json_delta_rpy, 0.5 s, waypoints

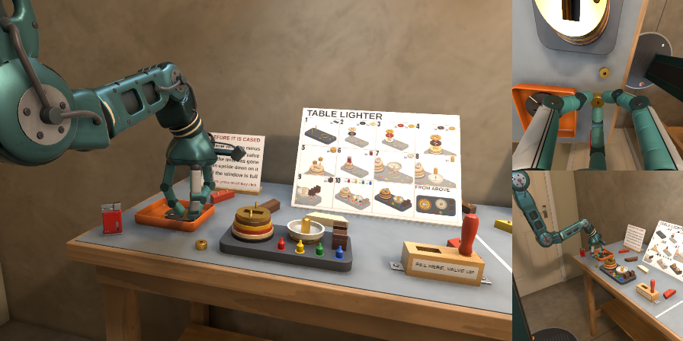R 474 37 73, -5 1 -100, -97 25 5, 17, tips 0 -17 152, 14 8 152, -15 9 152. Base. Camera -19 -307 300, 90 37 -24, 39 -92 4

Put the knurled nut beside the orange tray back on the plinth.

{"arm": {"position": {"x": 59.6, "y": -77.4, "z": 32.2}, "rotation": {"roll": 0.0, "pitch": 0.6, "yaw": -12.0}, "grip": 0.02, "thumb": {"thumb_x": 0.0, "thumb_y": 7.2, "thumb_z": -3.3}, "index": {"index_x": -8.8, "index_y": -5.3, "index_z": -4.8}, "middle": {"middle_x": 9.9, "middle_y": -5.4, "middle_z": -5.0}}}
